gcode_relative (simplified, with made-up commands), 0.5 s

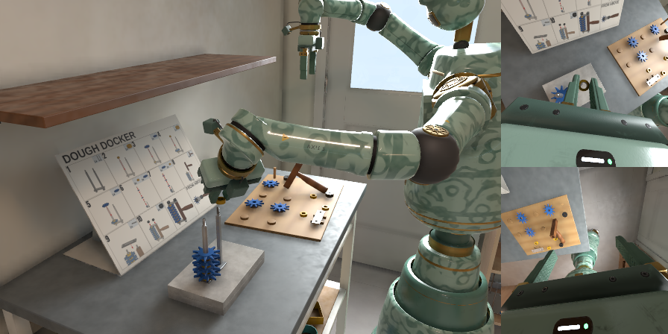R 495 -120 361, 0 0 -100, 0 -100 0, 110. L 509 544 204, 47 -43 -77, -67 -74 1, 20. Base. Camera 179 1216 552, 34 -87 -36, -93 -36 -1

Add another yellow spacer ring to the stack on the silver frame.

T2 G91 G1 X9.8 Y44.4 Z-8.7 A-0.1 B0.0 C9.5 S11.7
